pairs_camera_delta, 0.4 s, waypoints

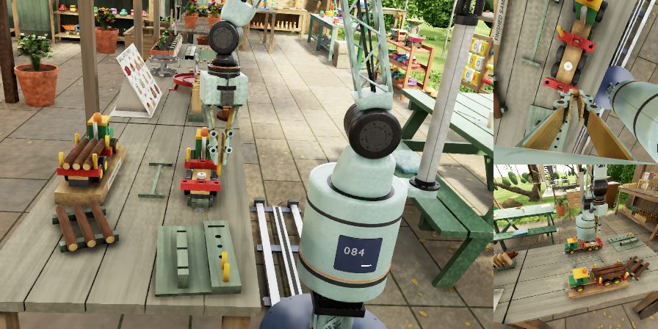R -79 -25 1324, -7 93 37, 96 -3 27, 10. Base. Camera 667, 7 -91 -40

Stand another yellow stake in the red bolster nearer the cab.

position x=-12 y=-65 z=+121 rotation rx=+2.0 ry=-1.8 rz=-1.4 grip=-10 | base forward=+0 left=+0 turn_left=+0.0
